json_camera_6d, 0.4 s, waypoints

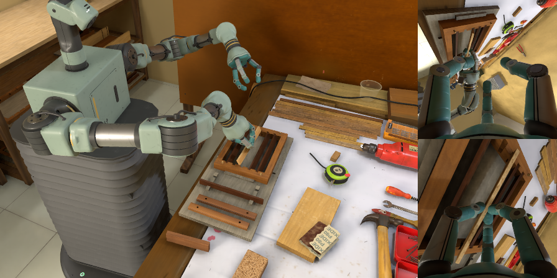R 148 14 1286, 53 50 68, 83 -12 -55, 3, tips 0 -13 146, 6 5 144, -6 5 144. L 156 -218 1363, 36 89 -27, 93 -32 18, 52, tips 0 34 147, 29 -17 147, -29 -17 146. Base. Camera 911, -1 -76 -65
{"right": {"position": [0.148, 0.014, 1.286], "rotation": [0.191, -0.855, 0.482, 0.827, -0.124, -0.548], "gripper": 0.003, "thumb": [0.000, -0.013, 0.146], "index": [0.006, 0.005, 0.144], "middle": [-0.006, 0.005, 0.144]}, "left": {"position": [0.156, -0.218, 1.363], "rotation": [-0.074, 0.319, 0.945, 0.928, -0.324, 0.182], "gripper": 0.052, "thumb": [0.000, 0.034, 0.147], "index": [0.029, -0.017, 0.147], "middle": [-0.029, -0.017, 0.146]}, "base": [0.000, 0.000, 0.000]}

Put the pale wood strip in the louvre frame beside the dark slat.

{"right": {"position": [0.151, 0.017, 1.290], "rotation": [0.188, -0.853, 0.487, 0.829, -0.129, -0.545], "gripper": 0.000, "thumb": [0.000, 0.000, 0.139], "index": [-0.005, -0.003, 0.136], "middle": [0.004, -0.002, 0.136]}, "left": {"position": [0.156, -0.218, 1.363], "rotation": [-0.074, 0.319, 0.945, 0.928, -0.324, 0.182], "gripper": 0.051, "thumb": [0.000, 0.034, 0.147], "index": [0.029, -0.017, 0.147], "middle": [-0.028, -0.017, 0.147]}, "base": [0.000, 0.000, 0.000]}
